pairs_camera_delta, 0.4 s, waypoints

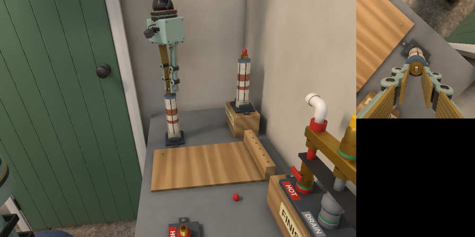R -26 -129 880, 9 88 47, -58 -34 74, 26. Base. Camera 534, -9 -88 -46

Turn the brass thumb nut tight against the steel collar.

position x=+0 y=+0 z=+0 rotation rx=-0.1 ry=+0.1 rz=+0.0 grip=+11 | base forward=+0 left=+0 turn_left=+0.0
